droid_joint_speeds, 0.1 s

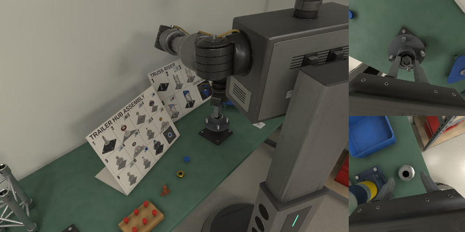R joints 77 46 -124 90 -56 -26 31, 465 -471 61, 9 -32 -94, -96 -27 0, 68. L joints 81 7 -115 118 -70 -20 67, 345 81 141, 0 0 -100, 74 -67 0, 34. Torso joints 893. Base. Camera -504 556 885, 75 -22 -62, -32 -95 -4

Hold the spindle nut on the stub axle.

[-0.01, 0.00, 0.00, -0.02, 0.03, 0.01, -0.03, 0.38, 0.16, -0.12, -0.23, -0.03, 0.25, 0.09, 2.13, 0.69, 0.004, 0.000, 0.000, 0.00]
